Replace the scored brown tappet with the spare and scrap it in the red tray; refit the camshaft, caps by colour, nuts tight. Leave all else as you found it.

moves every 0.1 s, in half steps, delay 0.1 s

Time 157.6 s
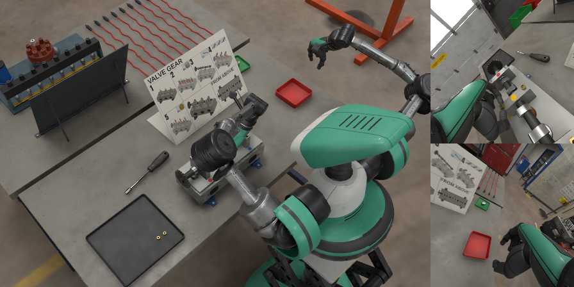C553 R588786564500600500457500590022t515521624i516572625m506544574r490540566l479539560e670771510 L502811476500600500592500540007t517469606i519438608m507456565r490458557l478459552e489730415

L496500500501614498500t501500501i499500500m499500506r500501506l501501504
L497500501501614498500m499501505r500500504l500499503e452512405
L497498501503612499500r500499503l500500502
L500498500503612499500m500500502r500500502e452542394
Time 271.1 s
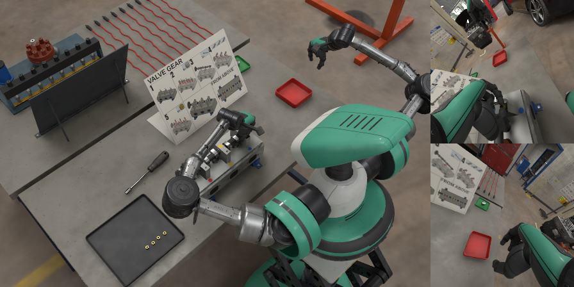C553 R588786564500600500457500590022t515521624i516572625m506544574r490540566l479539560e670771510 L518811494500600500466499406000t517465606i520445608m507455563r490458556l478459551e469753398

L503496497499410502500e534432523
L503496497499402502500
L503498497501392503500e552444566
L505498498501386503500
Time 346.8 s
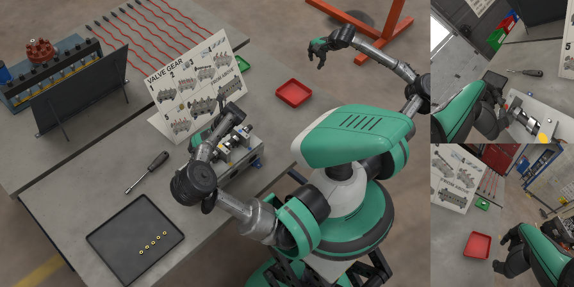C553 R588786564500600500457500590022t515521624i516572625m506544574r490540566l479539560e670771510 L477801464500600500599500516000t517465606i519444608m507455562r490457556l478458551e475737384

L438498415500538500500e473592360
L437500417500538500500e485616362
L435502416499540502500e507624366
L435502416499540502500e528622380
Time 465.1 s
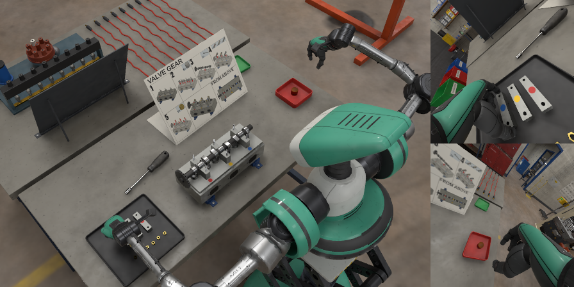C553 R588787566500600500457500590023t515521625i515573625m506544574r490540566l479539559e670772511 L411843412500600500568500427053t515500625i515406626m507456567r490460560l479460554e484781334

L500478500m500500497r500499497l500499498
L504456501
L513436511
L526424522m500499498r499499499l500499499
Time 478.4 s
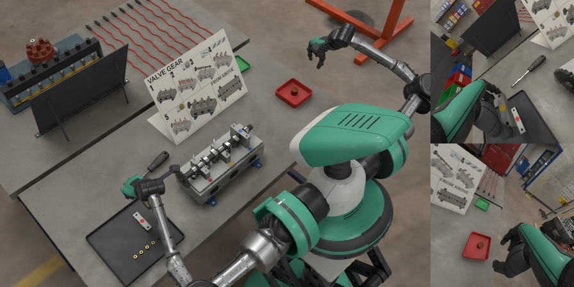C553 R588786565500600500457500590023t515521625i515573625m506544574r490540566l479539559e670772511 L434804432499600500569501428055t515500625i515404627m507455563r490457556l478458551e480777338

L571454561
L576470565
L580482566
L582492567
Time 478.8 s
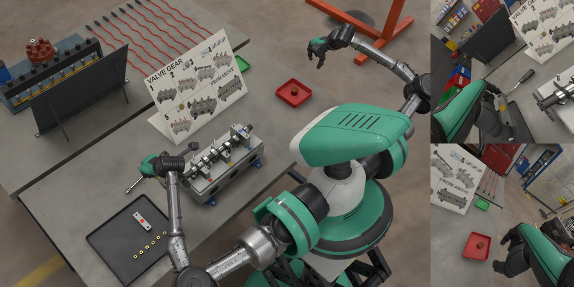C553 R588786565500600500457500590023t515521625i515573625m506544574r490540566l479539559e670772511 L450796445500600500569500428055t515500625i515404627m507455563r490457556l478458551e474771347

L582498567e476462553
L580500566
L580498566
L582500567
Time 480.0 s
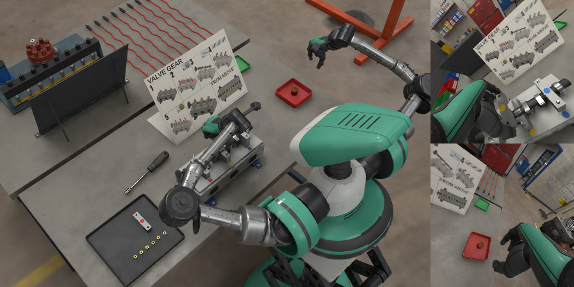C553 R588786566500600500457500590023t515521625i515573625m506544574r490540566l479539559e670772511 L494798482500600500569500427055t515500625i515404627m507455563r490457556l478458551e468752389

L502512501
hold
hold
hold
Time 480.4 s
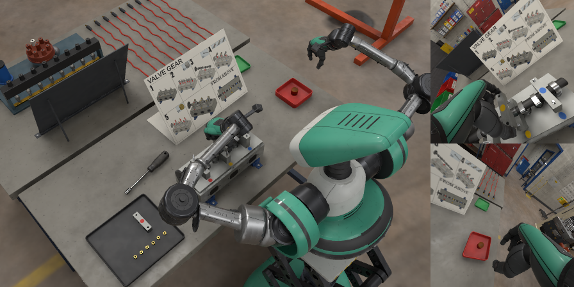C553 R588786565500600500457500590023t515521625i515573625m506544574r490540566l479539559e670772511 L495801483500600501569500427055t515500625i515404627m507455563r490457556l478458551e467753391

L500502500
L503506499500498500500
L503510499
L500510500
L500508500
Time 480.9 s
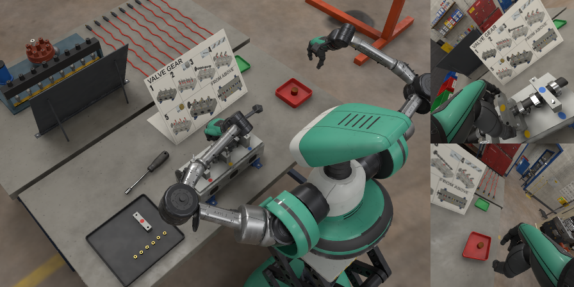C553 R588786565500600500457500590023t515521625i515573625m506544574r490540566l479539559e670772511 L496803483500600500569500428055t515500625i515404627m507455563r490457556l478458551e467753391

L500508500
hold
hold
hold
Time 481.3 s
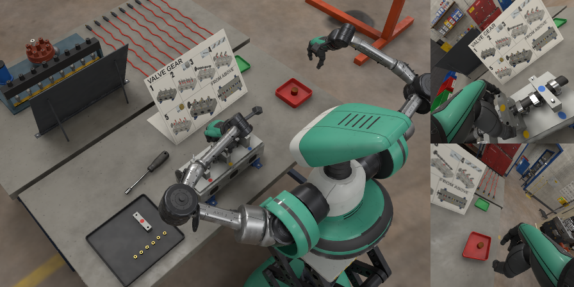C553 R588786565500600500457500590023t515521625i515573625m506544574r490540566l479539559e670772511 L496804483500600500569500428055t515500625i515404627m507455563r490457556l478458551e467754391

L501508498
L501518498
L500524500
L500522500
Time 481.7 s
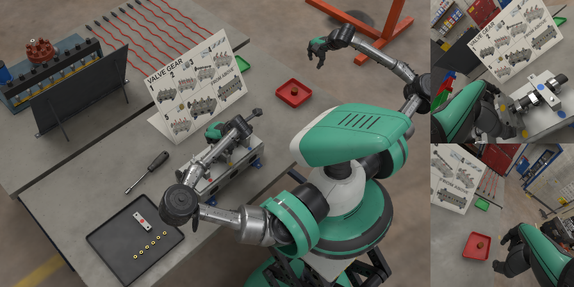C553 R588786565500600500457500590023t515521625i515573625m506544574r490540566l479539559e670772511 L496807483500600501569500428055t515500625i515404627m507455563r490457556l478458551e467755391

L500520500
L500514500
hold
L501504498
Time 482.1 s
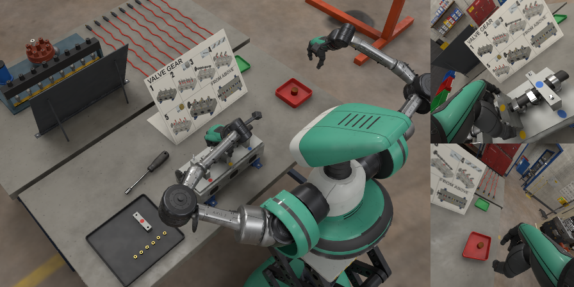C553 R588786565500600500457500590023t515521625i515573625m506544574r490540566l479539559e670772511 L496810483500600501569500428055t515500625i515404627m507455563r490457556l478458551e466756392

hold
Lt499486501i501512502
Lt500489500i501509501
Lt500496500i500503500
L501504498498502499500t500501500i499500500
Lt500502500i499498500e504492501
L500500500500500500500t500502500i500499500
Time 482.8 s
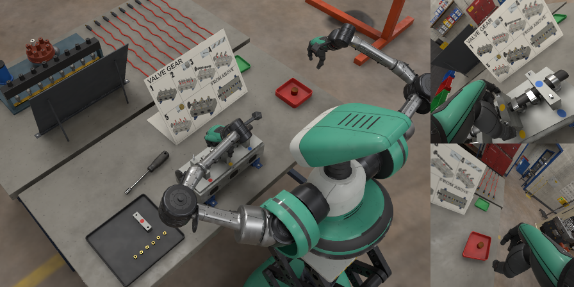C553 R588786565500600500457500590023t515521625i515573625m506544574r490540566l479539559e670772511 L496811483500600500569500428056t515500624i515403626m507455563r490457556l478458551e466757392

hold
hold
hold
L500482500t500499501i500501501
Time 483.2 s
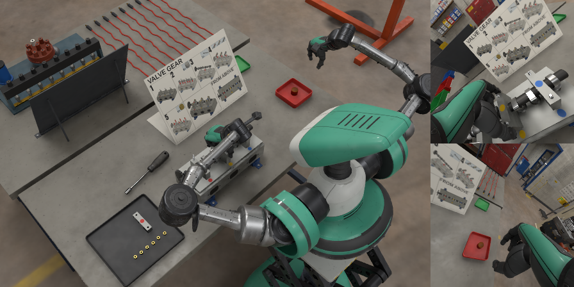C553 R588786565500600500457500590023t515521625i515573625m506544574r490540566l479539559e670772511 L496811483500600500569500428059t515502624i514401626m507455563r490457556l478458551e467755392

L499462497t500502501i500499500
L485446488
L469442474t500505499m500501503r500501502l500501501
L445456454i500498500m500501506r501503503l501503503
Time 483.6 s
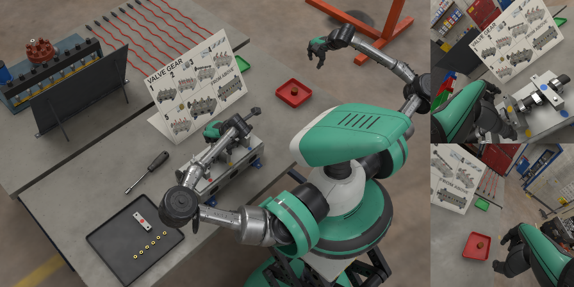C553 R588787566500600500457500590023t515521625i515573625m506544574r490540566l479539559e670772511 L493801480500600500569500428062t515505625i514401626m507455564r490457556l478459551e467754387

L425474438t500504499i500498499m500500506r500501505l501502505
L417488431i501498499m500500506r500501503e505530401
L417496431m500501505r500499505l500500502
L417498431i500495499m500501504l500500502
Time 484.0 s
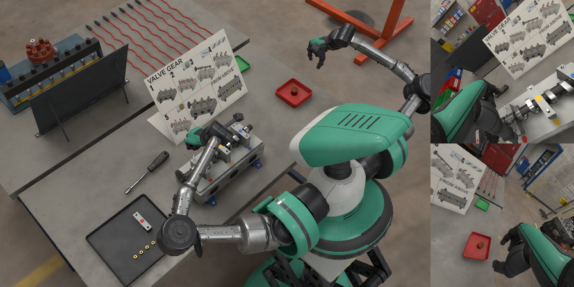C553 R587786565500600500457500590023t515521625i515573625m506544574r490540566l479539559e670772511 L478797468500600500569500428065t515509624i515402626m507456571r490459561l479461556e467758371

L415500430
L415500430r500500502l500500502
L415500430
L415504430500498500500r500501501l500500502
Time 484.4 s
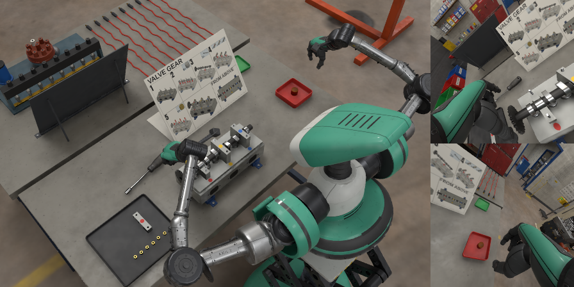C553 R588786565500600500457500590023t515521625i515573625m506544574r490540566l479539559e670772511 L457797451500600500569500428067t515509624i515397625m507457574r490459565l478461558e473770350

L416510432
L420524434r500501501l501500501
L423542437
L433562445
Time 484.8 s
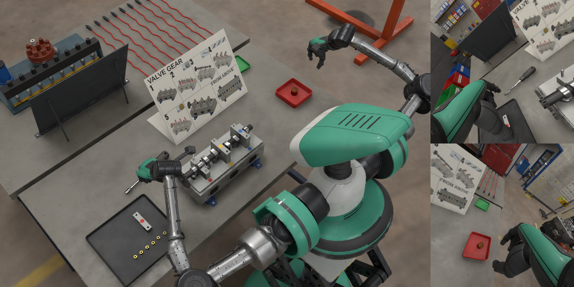C553 R588786565500600500457500590023t515521625i515573625m506544574r490540566l479539559e670772511 L439803437501600500569500428067t515509624i515397625m507457574r490460566l479461559e479776340

L445578454e525526473
L456586462e523522479
L464588470e517516483
L470578476e513510488
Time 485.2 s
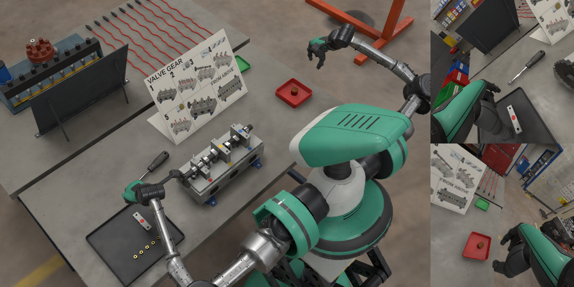C553 R587786565500600500457500590023t515521625i515573625m506544574r490540566l479539559e670772511 L429820428501600500569500428067t515509624i515397625m507457574r490460566l479461559e483780335

L480574480
L487558489
L495546496
L498530499
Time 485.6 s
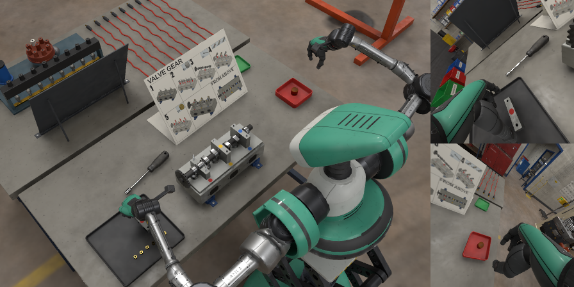C553 R588786565500600500457500590023t515521625i515573625m506544574r490540566l479539559e670772511 L426834426501600500569499428067t515509624i515397625m507457574r490460566l479461559e484781334

L500514500
hold
hold
hold
L501516498
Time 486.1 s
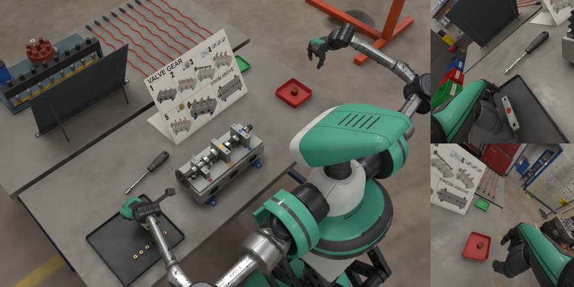C553 R588786565500600500457500590023t515521625i515573625m506544574r490540566l479539559e670772511 L426836426500600500569500428067t515509624i515397625m507457574r490460566l479461559e484781334

L503534497
L503536499
L502526501
L500514500
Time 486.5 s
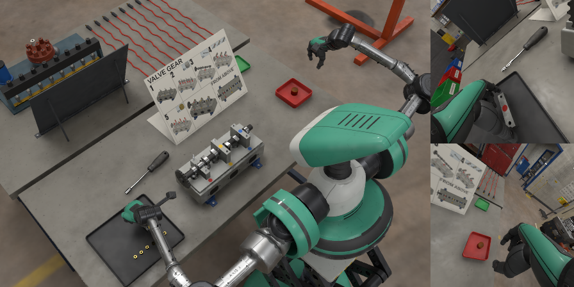C553 R588786565500600500457500590023t515521625i515573625m506544574r490540566l479539559e670772511 L426841425500600500569499428067t515509624i515397625m507457574r490460566l479461559e484781334

hold
hold
Lt500496501i500505501
Lt500494501i500507501
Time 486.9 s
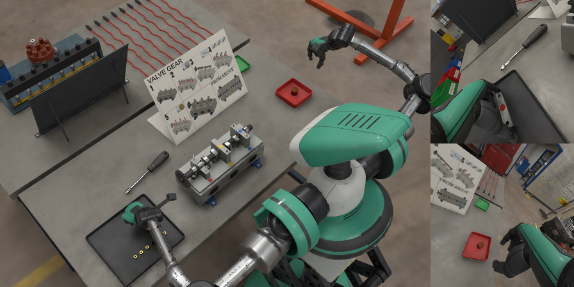C553 R588786565500600500457500590023t515521625i515573625m506544574r490540566l479539559e670772511 L426843425500600500569500428066t515508624i515399625m507457574r490460566l479461559e483781335

Lt500495500i500507500
Lt500497500i500504500
Lt500497500i500505500
Lt500496500i500501500
Lt500499500i500502500
Lt500493501i500508501m500500499r500500499l500500499
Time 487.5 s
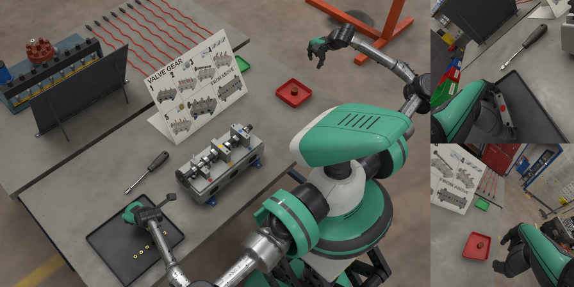C553 R588786565500600500457500590023t515521625i515573625m506544574r490540566l479539559e670772511 L426843425500600500569500428056t515502624i515405625m507457574r490460566l479461559e483781335

Lt500488501i500515501m500500497r500500497l500500497
Lt501485501i501516501
Lt500484501i501516501m500500497r500500497l501500497
Lm500500497r500500497
Lt500485501m500500497l501499498
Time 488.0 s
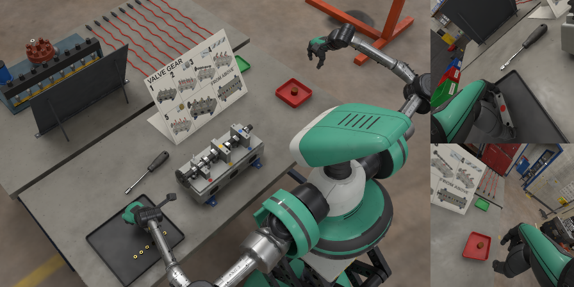C553 R588786565500600500457500590023t515521625i515573625m506544574r490540566l479539559e670772511 L426843425500600500569500428054t515501625i515407625m507456570r490460562l479461556e483781335

Lm500500497r500500497l500500498
hold
L500494500m500500497r499500497l500500498
L502476501
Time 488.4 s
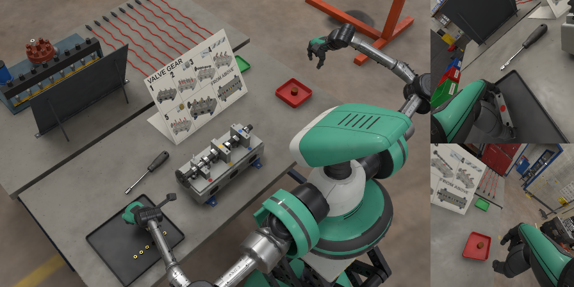C553 R588786565500600500457500590023t515521625i515573625m506544574r490540566l479539559e670772511 L426843425500600500569500428054t515501625i515407626m507456567r491460559l479461554e483781335

L502452501
L507430505m500499498r500499499l500499499
L515412512
L523402519
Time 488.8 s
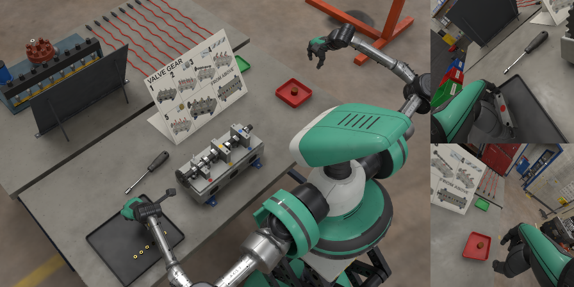C553 R588786565500600500457500590023t515521625i515573625m506544574r490540566l479539559e670772511 L427831426500600500570500428054t515501625i515407626m507456564r490459557l478460552e484780334

L528400521500500500500r500499499l500499499
L533400527
L539402532
L549412540r500498499
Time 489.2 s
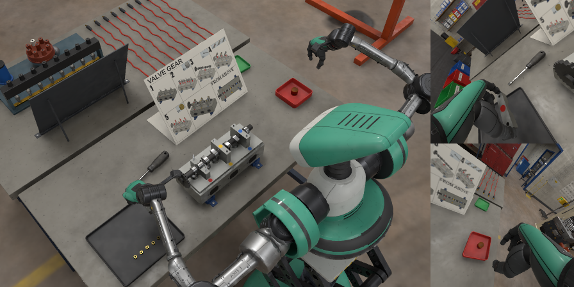C553 R588786565500600500457500590023t515521625i515573625m506544574r490540566l479539559e670772511 L433810431500600500570500428055t515501625i515407626m507455563r490458556l478459551e481778337

L561428548
L572448559
L579468564
L582484565e471468549
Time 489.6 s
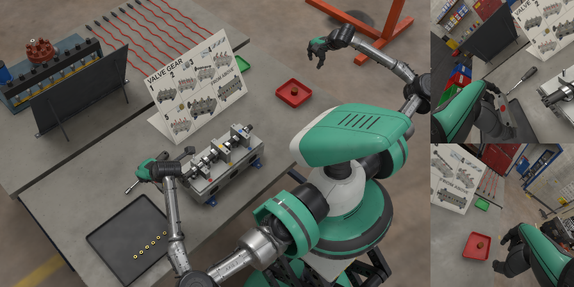C553 R588786565500600500457500590023t515521625i515573625m506544574r490540566l479539559e670772511 L447796442500600500570500428055t515501625i515407626m507455563r490457556l478459551e475773345

Re503496499 L584494566e472462552
L582498565e475462557
L578504561e477464562
L569506556
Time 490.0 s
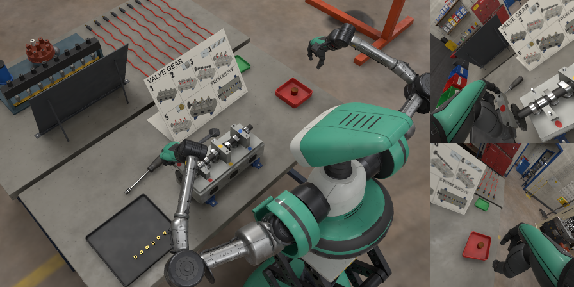C553 R588787565500600500457500590023t515521625i515573625m506544574r490540566l479539559e670772511 L465795456500600500570500428055t515501625i515407626m507455563r490457556l478459551e470765357

L558508545500502500500
L540518530
L522526517
L509522505
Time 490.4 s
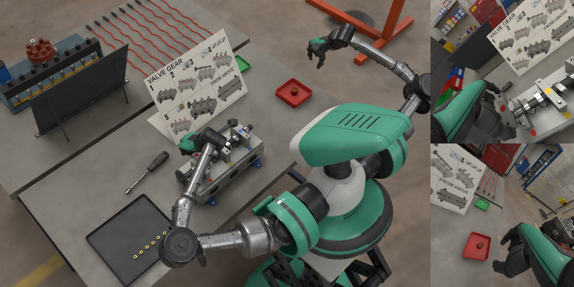C553 R588786566500600500457500590023t515521625i515573625m506544574r490540566l479539559e670772511 L476799465500600500569500428055t515501625i515407626m507455563r490457556l478459551e467762365

L504512501
L500504500
hold
hold
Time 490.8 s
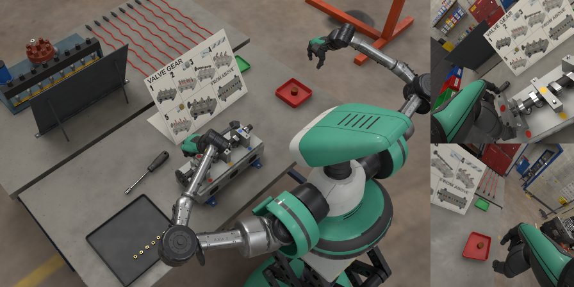C553 R588786565500600500457500590023t515521625i515573625m506544574r490540566l479539559e670772511 L477801465500600500569500428055t515501625i515407626m507455563r490457556l478459551e467762366

hold
L502502501
L504506501500498500500
L504508501
L502506501
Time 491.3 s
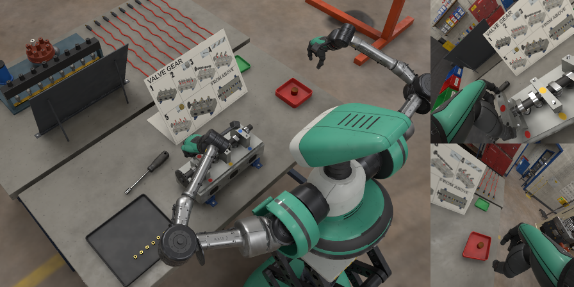C553 R588786565500600500457500590023t515521625i515573625m506544574r490540566l479539559e670772511 L477802466500600500570500428055t515501625i515407626m507455563r490457556l478459551e467762366

L500506500
L500506500
L500504500
hold
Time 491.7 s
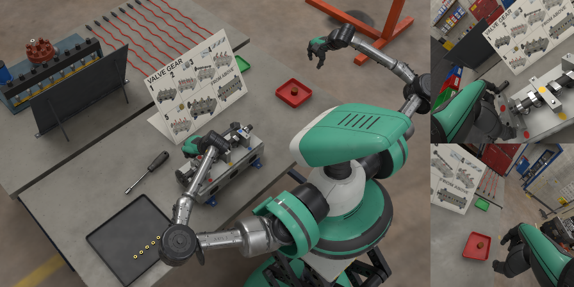C553 R588786565500600500457500590023t515521625i515573625m506544574r490540566l479539559e670772511 L477804466500600500570500428055t515501625i515407626m507455563r490457556l478459551e467763366

L501500498
hold
L500500500
L500508500
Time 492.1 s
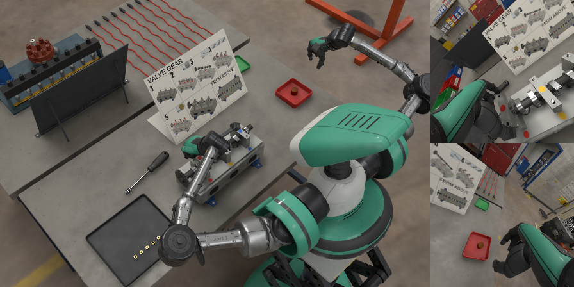C553 R588786565500600500457500590023t515521625i515573625m506544574r490540566l479539559e670772511 L477804465500600500570500428055t515501625i515407626m507455563r490457556l478459551e467763366

L500518500
L500524500
L500522500
L501518498
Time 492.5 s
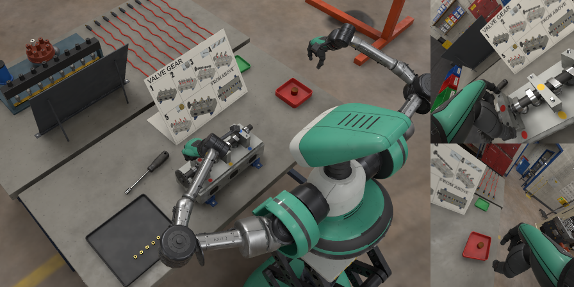C553 R588786565500600500457500590023t515521625i515573625m506544574r490540566l479539559e670772511 L477808466500600500570500428055t515501625i515407626m507455563r490457556l478459551e467764366

L501514498
L500508500
hold
hold
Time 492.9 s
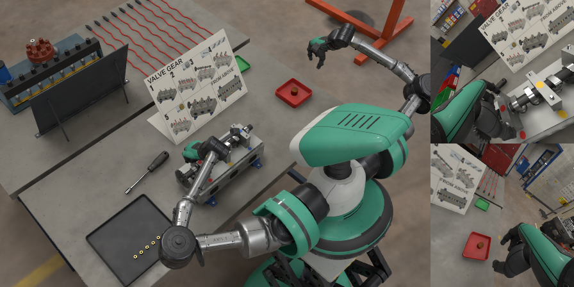C553 R588786565500600500457500590023t515521625i515573625m506544574r490540566l479539559e670772511 L477810466500600500570500428056t515502624i515407625m507455563r490457556l478459551e467765366

Lt501489501i501512501
Lt500496500i500504500
Lt500501500i500499500
Lt500501500i500499500
Lt500502500i500498500
Lt500502500i500498500
Lt500504500i500495500m500500502r500501501l500501501
Li500495500m500501506r500501502l501502503
Lm500502507r500502506l501502505
Lm500501507r500501504
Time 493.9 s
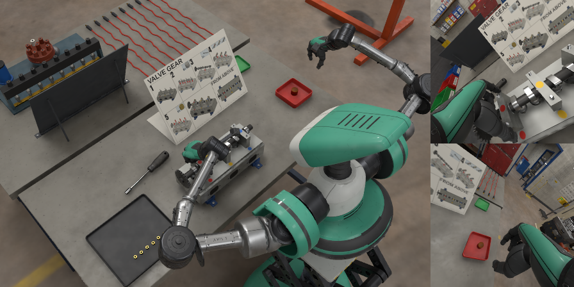C553 R588786565500600500457500590023t515521625i515573625m506544574r490540566l479539559e670772511 L477810466500600500570500428065t514508624i515399625m507457568r490458559l479461554e467765366

hold
Li500499500r500500501l500500502
Lt500502499i500498499m500499501r500500502
Lt501504499i501496499m500500502l500500502
Lr500500502
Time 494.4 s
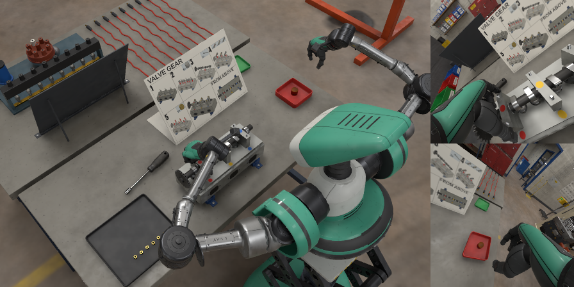C553 R588786565500600500457500590023t515521625i515573625m506544574r490540566l479539559e670772511 L477810466500600500570500428065t514508624i515400625m507457573r490459562l478461557e467765366

Lt500503499i500495498r500500502l500500502
hold
Lt500501500r500500502
Lr500501501
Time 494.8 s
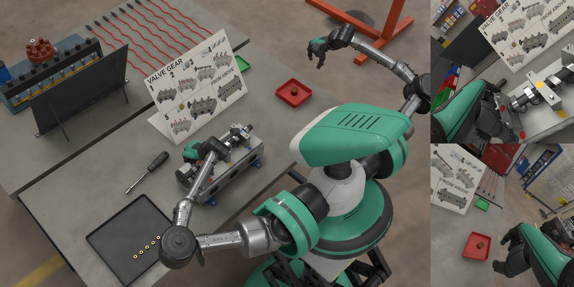C553 R588786565500600500457500590023t515521625i515573625m506544574r490540566l479539559e670772511 L477810466500600500570500428069t515512623i515398625m507457574r490459565l478461559e467765366

Lr500501501
hold
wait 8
L501484498t500490501i500504500
L498466495t500485501i500510500e504488495
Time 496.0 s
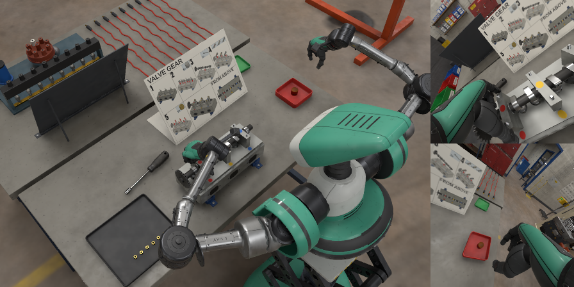C553 R588786565500600500457500590023t515521625i515573625m506544574r490540566l479539559e670772511 L477809465500600500570500428066t515510624i515401626m507457574r490460566l478461559e467765366

L483460477t500485499i500509500e511492472
L467466456t500489493i500506498
L452478435t500488486i500507490
L441488423t501490485i501511482
